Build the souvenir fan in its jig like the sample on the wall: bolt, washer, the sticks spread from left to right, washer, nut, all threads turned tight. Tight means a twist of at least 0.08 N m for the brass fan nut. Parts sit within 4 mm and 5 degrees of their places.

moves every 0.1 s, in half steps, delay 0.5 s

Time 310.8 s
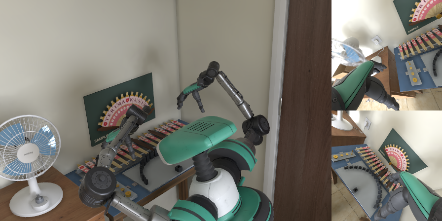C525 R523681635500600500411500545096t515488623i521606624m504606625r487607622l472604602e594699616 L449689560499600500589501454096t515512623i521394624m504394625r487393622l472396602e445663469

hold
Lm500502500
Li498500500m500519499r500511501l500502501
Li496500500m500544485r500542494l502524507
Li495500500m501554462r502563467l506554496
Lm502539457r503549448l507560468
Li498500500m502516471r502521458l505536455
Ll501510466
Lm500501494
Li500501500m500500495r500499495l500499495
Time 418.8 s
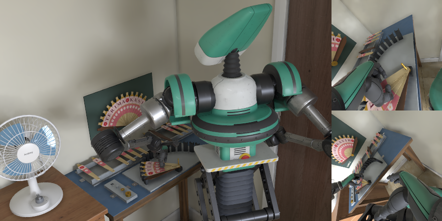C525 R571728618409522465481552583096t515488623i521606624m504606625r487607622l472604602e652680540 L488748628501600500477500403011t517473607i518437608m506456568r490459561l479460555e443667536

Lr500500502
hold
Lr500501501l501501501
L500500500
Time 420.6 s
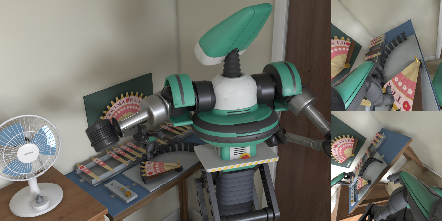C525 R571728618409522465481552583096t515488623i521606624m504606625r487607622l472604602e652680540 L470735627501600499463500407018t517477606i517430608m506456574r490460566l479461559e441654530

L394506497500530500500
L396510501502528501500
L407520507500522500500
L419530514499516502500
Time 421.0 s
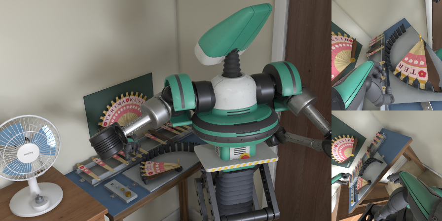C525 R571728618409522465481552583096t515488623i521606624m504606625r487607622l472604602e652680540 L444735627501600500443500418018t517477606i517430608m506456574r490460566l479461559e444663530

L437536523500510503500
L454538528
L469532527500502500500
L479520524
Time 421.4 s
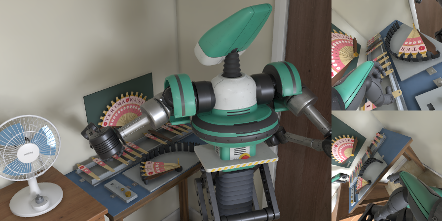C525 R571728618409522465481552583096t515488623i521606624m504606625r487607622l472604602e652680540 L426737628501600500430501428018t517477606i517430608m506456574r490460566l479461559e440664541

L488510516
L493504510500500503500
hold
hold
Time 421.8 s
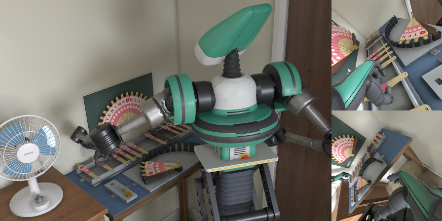C525 R571728618409522465481552583096t515488623i521606624m504606625r487607622l472604602e652680540 L415744633501600500427501432018t517477606i517430608m506456574r490460566l479461559e438669554

hold
hold
hold
L503504500
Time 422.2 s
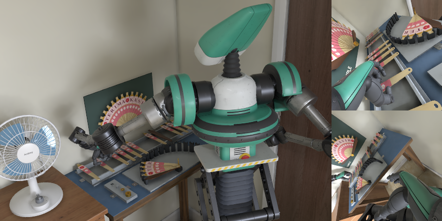C525 R571728618409522465481552583096t515488623i521606624m504606625r487607622l472604602e652680540 L413745635500600500427500432018t517477606i517430608m506456574r490460566l479461559e439671558

L505508496
L506516495
L505520496
L504518498
L503514500
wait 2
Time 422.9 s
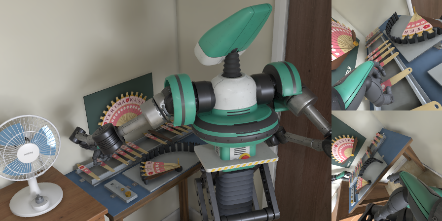C525 R571728618409522465481552583096t515488623i521606624m504606625r487607622l472604602e652680540 L413746635500600500427500432018t517477606i517430608m506456574r490460566l479461559e439672557

hold
Lt500495500i500506499
hold
Li501505500
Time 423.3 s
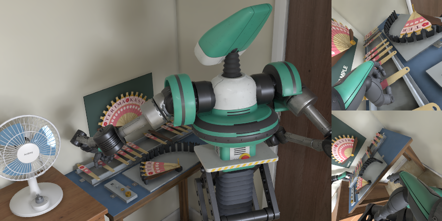C525 R571728618409522465481552583096t515488623i521606624m504606625r487607622l472604602e652680540 L414750634500600500427500432018t517477606i517430608m506456574r490460566l479461559e440673558

Li501505500
Lt500499500i500505500
Lt500498500i500505500
Lt500500499i500501499
Lt500499499i500502498m500500498r500499498l500500498
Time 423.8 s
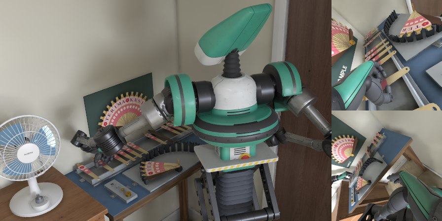C525 R571728618409522465481552583096t515488623i521606624m504606625r487607622l472604602e652680540 L414750634500600500427500432012t517473606i517435608m506456574r490460566l479461559e440673558

Lm500500497r500500497
Lt501497500i501504499m500500497r500500497l501500497
Lm500500497r500500497l501499498
hold
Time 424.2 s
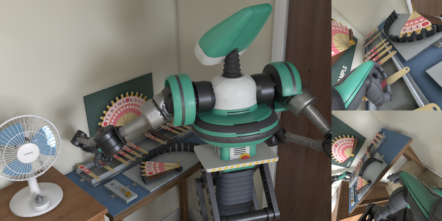C525 R571728618409522465481552583096t515488623i521606624m504606625r487607622l472604602e652680540 L414750634500600500427500432010t517472607i518438609m506456574r490460566l479461559e440673558

hold
L500494500
L500484500
L497468500
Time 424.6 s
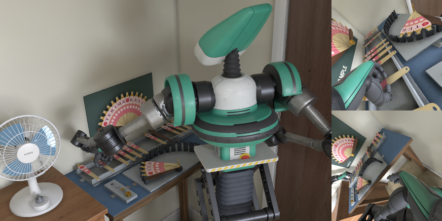C525 R571728618409522465481552583096t515488623i521606624m504606625r487607622l472604602e652680540 L414750634500600500427500432009t518471607i518438608m506456570r490460562l479461556e440673558

L500454500
L507446500e486460479
L518446499500498500500e485452471
L538456499500492500500t499498498m500500499r500499499l500500499
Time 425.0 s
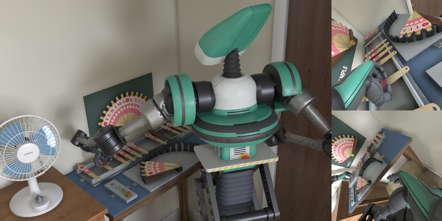C525 R571728618409522465481552583096t515488623i521606624m504606625r487607622l472604602e652680540 L414747634500600500427500432009t518471607i518438609m506456569r490460562l479460556e440672557

L564472498498488499500
L588486499498484499500
L604496499501482498500
L611502496501480498500
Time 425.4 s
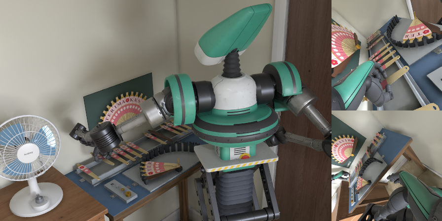C525 R571728618409522465481552583096t515488623i521606624m504606625r487607622l472604602e652680540 L416738634499600500427500432009t518471607i518438609m506456569r490460562l479460556e437665553

L612502498500480500500
L613502500500480500500e513494467
L614502502500482500500e514504475
L616502500501482498500e517518481
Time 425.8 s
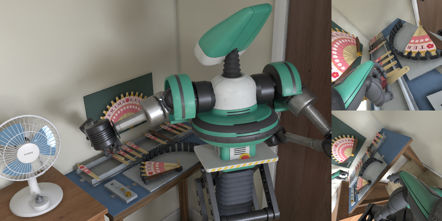C525 R571728618409522465481552583096t515488623i521606624m504606625r487607622l472604602e652680540 L436734634500600500436500423009t518471607i518438609m506456568r490459561l479460555e438660542

L613502500501480498500e515522487
L611504499500480500500e514526495
L607504501500482500500
L590506501501484498500
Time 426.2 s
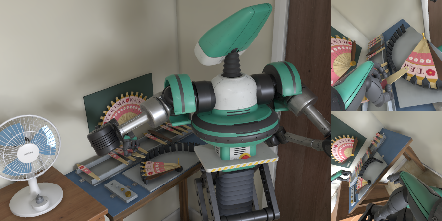C525 R571728618409522465481552583096t515488623i521606624m504606625r487607622l472604602e652680540 L459735633499600500447499415009t518471607i518438609m506456568r490459561l479460555e441661535

L570508501501488498500
L543510500500492500500
L522508501
L506506499
